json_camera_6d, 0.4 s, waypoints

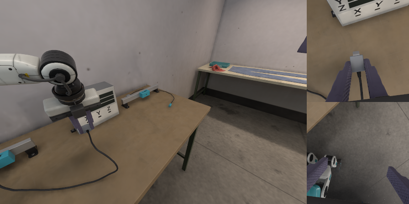R 410 -121 240, 0 86 51, 100 0 0, 128. L -263 101 427, -20 69 70, 78 -32 54, 27. Base. Head 0 31. Camera 434, 0 -86 -51
{"right": {"position": [0.410, -0.121, 0.240], "rotation": [0.000, -0.514, 0.858, 1.000, -0.001, 0.000], "gripper": 0.128}, "left": {"position": [-0.263, 0.101, 0.427], "rotation": [-0.596, -0.648, 0.474, 0.778, -0.322, 0.539], "gripper": 0.027}, "base": [0.000, 0.000, 0.000], "head": [0.000, 0.539]}

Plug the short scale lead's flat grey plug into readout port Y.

{"right": {"position": [0.410, -0.121, 0.239], "rotation": [0.000, -0.514, 0.858, 1.000, -0.001, 0.000], "gripper": 0.128}, "left": {"position": [-0.254, 0.089, 0.539], "rotation": [-0.668, -0.611, 0.425, 0.713, -0.362, 0.601], "gripper": 0.000}, "base": [0.000, 0.000, 0.000], "head": [0.000, 0.539]}
